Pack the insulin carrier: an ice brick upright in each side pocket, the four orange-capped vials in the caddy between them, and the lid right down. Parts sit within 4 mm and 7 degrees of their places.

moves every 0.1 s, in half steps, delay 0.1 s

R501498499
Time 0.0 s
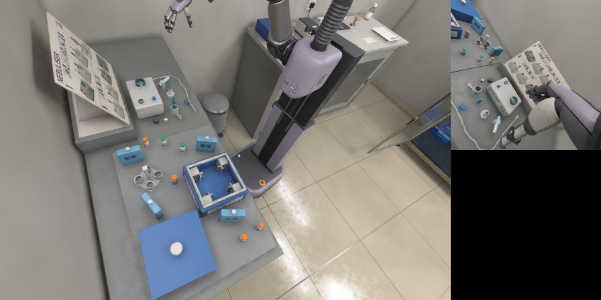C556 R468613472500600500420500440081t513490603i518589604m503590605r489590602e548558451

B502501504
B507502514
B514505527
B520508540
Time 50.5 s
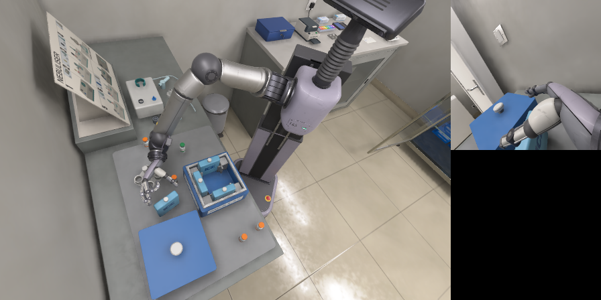C556 R471664311562529427424500435081t513490603i520588605m506590605r492533556e499595385

R501486498505494503500t500512501i500493500m500493500
R501472498509486508500t500517501i500488500m500488500
R501466496514474515500t500515501i500488500m500488500
R502468494518468520500t500513500i500489500m500488500
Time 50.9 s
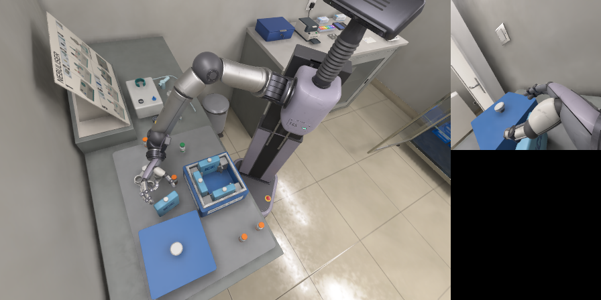C556 R471662311565533431427500432065t513502604i520578605m505581605r492534555e500594384

R502474494518462523500t500507500i500488500m500488500
R502480494520460524500t500506500i500495500m500489500
R502484494519460525500t500504500i500495500m500495500
R503486495518460527500t500501500i500499500m499500500
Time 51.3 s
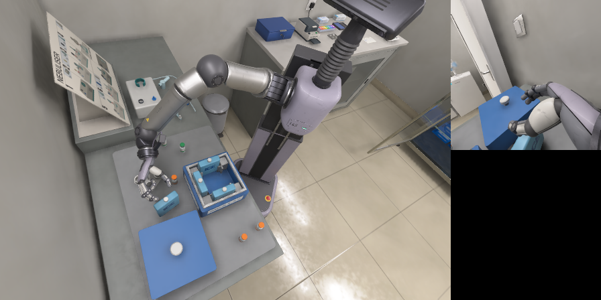C556 R471658311573550453445500416042t513512604i520567605m505567605r492534555e503593377

R503486495514460529500t500506500i500495500m500498500
R503488495514460529500t500501500i500499500
R505490493513460531500t500506499i500497499m500496499
R506492495510460531500t500499500i500501500m500499500
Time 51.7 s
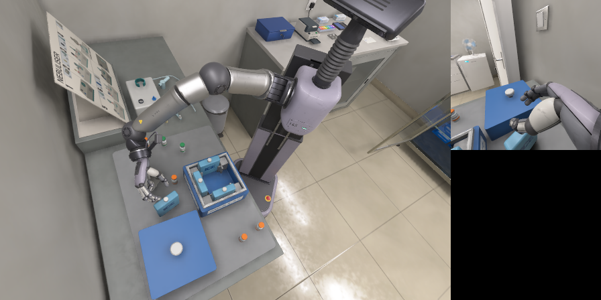C556 R471657311572563471463500407037t513515604i520564605m505565605r492534555e505594373

R506494495507460532500t500498500i500501500
R506494495507460532500
R508496496504460532500
R508496496503460531500
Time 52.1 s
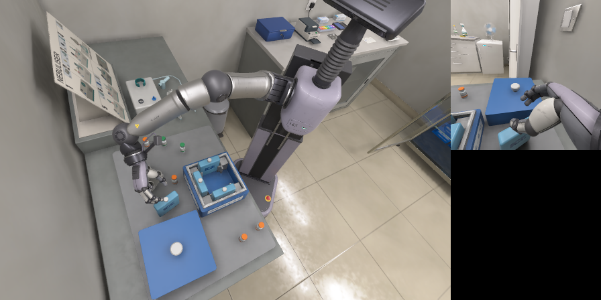C556 R471657310564576490485500401038t513514604i520565605m505565605r492534555e506597369

R507498497500460532500
R507498497500460532500
R507500497497460532500
R507500497496460534500e506500492
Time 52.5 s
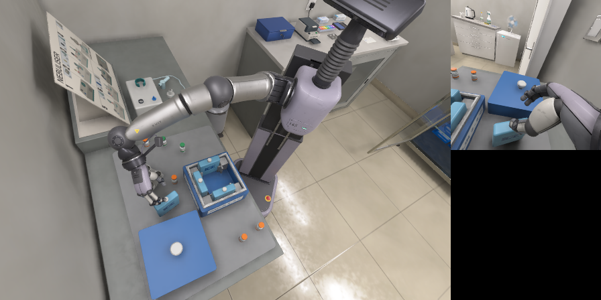C556 R471657310550587504508500400038t513514604i520565605m505565605r492534555e507599366

R508504498494460533500
R508504498493460531500
R507506500491460530500
R509508501488460531500
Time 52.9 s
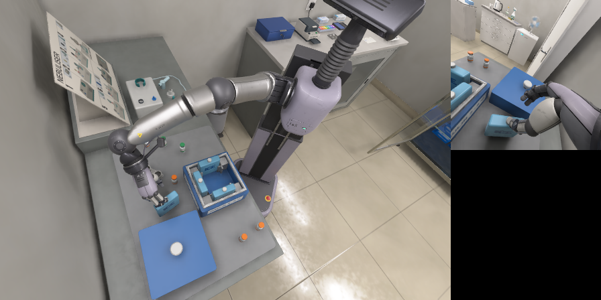C556 R471658310531594510530500405038t513514604i520565605m505565605r492534555e509599364

R509510501487460530500
R509514501485460529500
R507520500483462527500
R507526500483462525500
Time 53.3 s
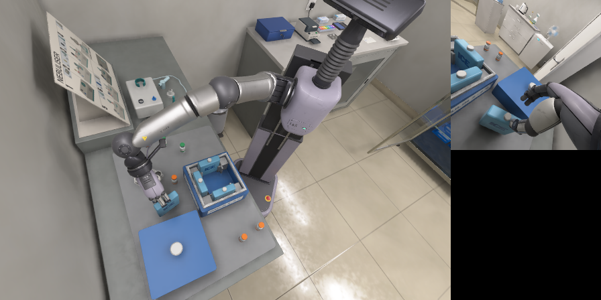C556 R472661310511599507553500415038t513514604i520565605m505565605r492534555e512596363

R506530502486470520500
R505530503490478515500
R503524502
R503516502497494505500
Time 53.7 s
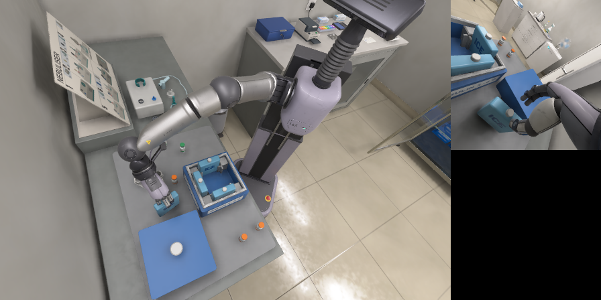C556 R472666310502600502565500424038t513514604i520565605m505565605r492534555e512596362

hold
hold
hold
hold
R504516501498496499500
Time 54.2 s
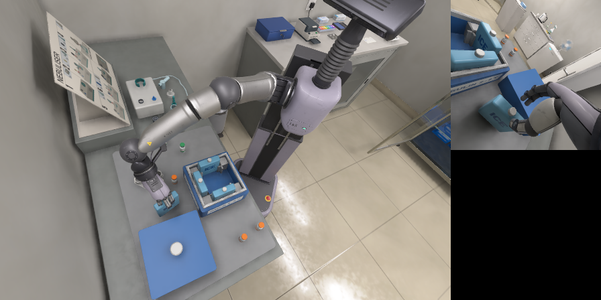C556 R472667310500600501566500425038t513514604i520565605m505565605r492534555e512596362

R506534502497494501500
R506548502
R505550503t500504500i500496500m500496500
R503542502t500505500m500495500
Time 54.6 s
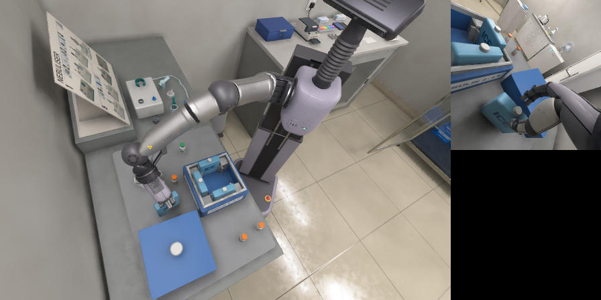C556 R472673310500600500568499426038t513514604i520565605m505565605r492534555e511599361

R503530502i500495500m500495500
R504518501t500504500i500496500m500495500
Rt500503500i500496500m500495500
Rt500503500i500496500m500495500
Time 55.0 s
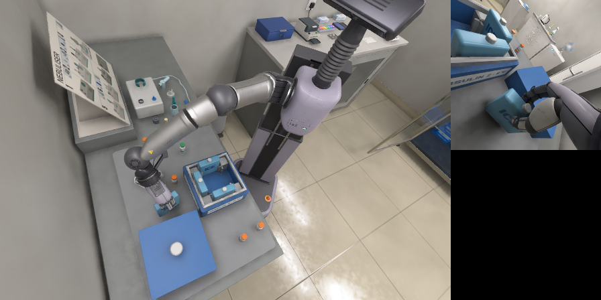C556 R473678310500600499568499426026t513519604i520559605m505558605r492534555e511602361

Rt500504500i500496500m500497500
Rt500499500i500496500m500501500
R501496503t500503499i500499500m500498499
R501480503500498500500t501511498i499496499m500494498r500500498
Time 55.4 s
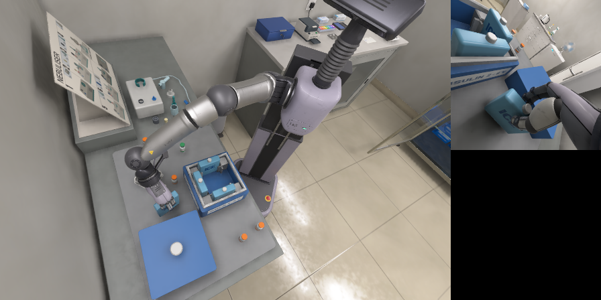C556 R473678310500600499568499426024t513519605i520556606m505557606r492534555e511602361

R503458502t502518495i499493498m500491497
R511426505500494500500t502519494i499492497m500491496r500500497e508454513
R522402510500488500500t501519494i499490497m499490496e517436517
R535382520500478500500t501518495r500500498e524424522
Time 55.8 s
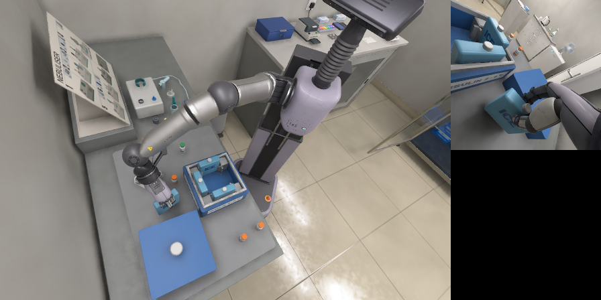C556 R473671310500600499569499428021t513522604i520556605m506555605r492534553e511599361

R551376528500470500500r500500498
R563384536500462500500r500500498
R574398541500456500500
R579418545500452500500r500500498
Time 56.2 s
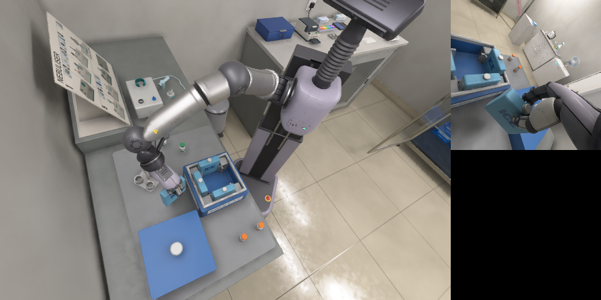C556 R481653314500600499581499441021t513522604i520555605m505555605r492534550e517586365

R580434546500448500500
R582448547500448500500
R582458547503448499500r500501499e546450522
R583468545503450499500e549456517
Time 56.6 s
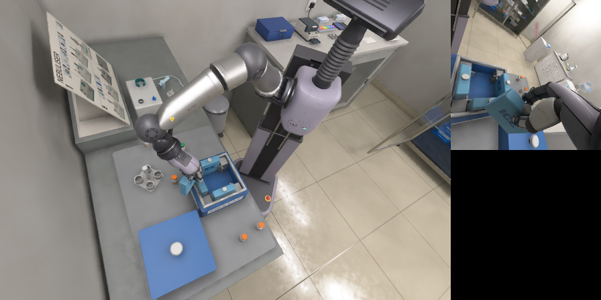C556 R493642322500600499594500466021t513522604i520555605m505555605r492534549e525575368

R581476544501448498500e559462507
R581484544500448500500r500501499e567468498
R581490544500450500500e575472491
R581498544500450500500e572476494
